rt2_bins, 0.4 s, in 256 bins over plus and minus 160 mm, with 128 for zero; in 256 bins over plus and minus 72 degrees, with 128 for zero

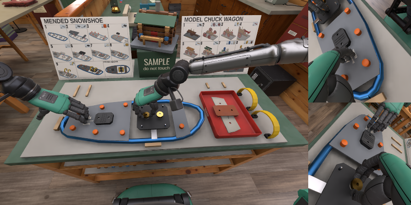R 407 5 878, 0 0 -100, 7 100 -1, 18, tips 16 30 124, 24 63 125, 7 63 125, -10 41 57, -21 41 52. L 397 320 877, 1 24 -97, 0 97 24, 96, tips 15 29 114, 21 -122 114, 4 -122 115, -13 -123 111, -29 -119 90. Base. Head -3 43. Camera 138 -6 1280, 63 -4 -77, -6 -100 1

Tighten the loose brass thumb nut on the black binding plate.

0 127 128 128 128 128 87 247 128 128 128 128 128 128 128 128 128 127 129 127 128 128 128 128 128 128 128 128 128 0 128 128 128 128 128 128 128 128 128 128 128 128 128 128 128 128 128 128 128 128
